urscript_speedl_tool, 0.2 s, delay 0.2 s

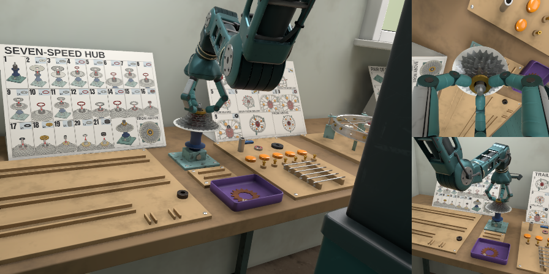R 7 231 900, 0 100 0, 42 0 -91, 34, tips 0 -26 136, 22 13 136, -22 13 137. Base. Camera 367, 4 32 95, 99 -11 0

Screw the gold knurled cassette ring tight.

speedl(in_tool([-0.003, 0.004, 0.005, -0.02, 0.01, -2.02]), a=5)
rq_move(180)
set_thumb([0.000, -0.006, 0.000])
set_index([0.005, 0.004, 0.000])
set_middle([-0.005, 0.004, 0.000])
set_base([0.000, 0.000, 0.00])
